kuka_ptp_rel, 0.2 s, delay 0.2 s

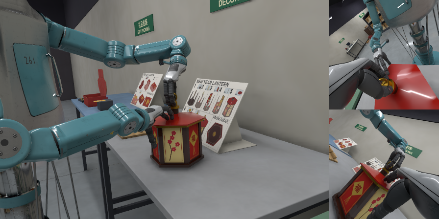R joints 20 11 -45 89 53 -22 -30, 455 86 148, 33 53 -78, 47 62 63, 96, tips 15 -12 123, 21 102 126, 4 106 125. L joints 66 29 -56 61 96 -92 -84, 502 183 226, 0 0 -100, 35 94 1, 18, tips 17 -30 124, 21 -62 125, 4 -64 125. Torso joints 458. Base. Camera 450 -770 385, 2 98 -19, 100 -4 -7

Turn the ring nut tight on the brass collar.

R: PTP_REL {A1 -0.09, A2 -0.06, A3 0.05, A4 0.08, A5 -0.18, A6 -0.06, A7 0.06}
R: GRIP(86.0)
L: PTP_REL {A1 0.98, A2 -1.70, A3 -0.69, A4 -3.08, A5 -0.53, A6 -2.01, A7 -3.84}
L: GRIP(22.2)
L: SET_thumb({thumb_x 0.4, thumb_y 2.5, thumb_z 0.2})
L: SET_index({index_x 0.2, index_y -2.7, index_z 0.0})
L: SET_middle({middle_x -0.1, middle_y -2.5, middle_z 0.0})
